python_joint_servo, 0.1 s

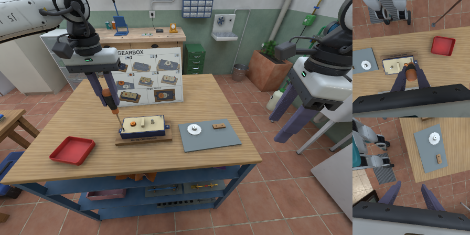R joints 103 58 -83 110 -76 105 -20, 409 -270 1089, 0 0 -100, 96 -27 0, 71. L joints 110 41 -99 84 -75 96 52, 516 242 1081, 0 0 -100, -16 99 0, 29. Torso joints 396. Camera 152 3 1369, 71 2 -70, 3 -100 0
right.servo_j([1.806, 1.010, -1.442, 1.921, -1.334, 1.835, -0.342])
right.gripper.move(0.071)
left.servo_j([1.926, 0.714, -1.731, 1.463, -1.315, 1.671, 0.899])
left.gripper.move(0.029)
torso.move(0.396)

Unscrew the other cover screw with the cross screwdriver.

left.servo_j([1.895, 0.717, -1.686, 1.458, -1.339, 1.694, 0.393])
left.gripper.move(0.000)
